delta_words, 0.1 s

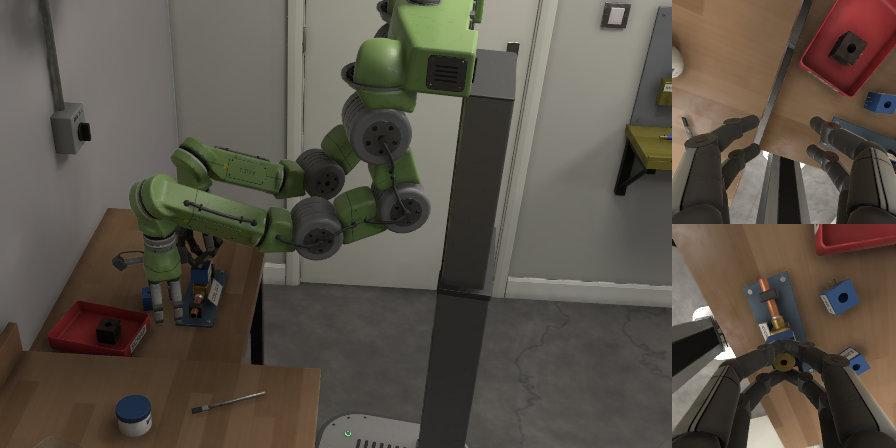R -266 1052 1516, 0 100 0, -94 0 34, 0, tips 19 -5 147, 18 6 146, -18 6 146, -18 -5 146. L -300 1013 1285, 0 100 0, -29 0 96, 56, tips 18 36 146, 18 -36 147, -18 -36 146, -18 36 146. Base. Camera 1164, 2 53 85, 100 -4 0

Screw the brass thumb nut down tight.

R right 1 cw 10t500504497i500493496m500494496r500506497 L right 0 open 1t500501500i500500500m500500500r500501500 B500500500
